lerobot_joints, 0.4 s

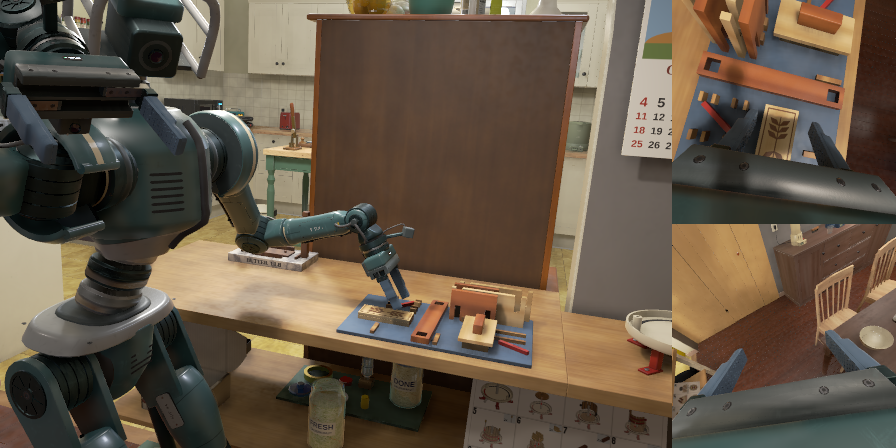R joints 72 107 -20 141 -97 88 61, 325 -408 1271, 80 -34 -50, -40 -91 -2, 110. L joints -11 43 15 116 -137 78 8, 420 419 866, 51 0 -86, 1 -100 0, 72. Torso joints 414. Base. Camera 686 -831 1324, -32 92 -22, 94 34 5
{"right_j1.pos": 71.6, "right_j2.pos": 107.5, "right_j3.pos": -19.6, "right_j4.pos": 141.1, "right_j5.pos": -97.3, "right_j6.pos": 88.0, "right_j7.pos": 60.7, "right_grip.pos": 100, "left_j1.pos": -11.1, "left_j2.pos": 42.7, "left_j3.pos": 15.3, "left_j4.pos": 116.4, "left_j5.pos": -137.4, "left_j6.pos": 77.9, "left_j7.pos": 7.9, "left_grip.pos": 65, "t1.pos": 413.8, "forward.pos": 0.0, "left.pos": 0.0, "turn_left.pos": 0.0}

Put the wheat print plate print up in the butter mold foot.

{"right_j1.pos": 71.6, "right_j2.pos": 107.5, "right_j3.pos": -19.6, "right_j4.pos": 141.1, "right_j5.pos": -97.2, "right_j6.pos": 88.0, "right_j7.pos": 60.7, "right_grip.pos": 100, "left_j1.pos": -11.5, "left_j2.pos": 41.9, "left_j3.pos": 14.0, "left_j4.pos": 114.2, "left_j5.pos": -138.7, "left_j6.pos": 75.6, "left_j7.pos": 6.9, "left_grip.pos": 65, "t1.pos": 413.8, "forward.pos": 0.0, "left.pos": -0.1, "turn_left.pos": 0.0}
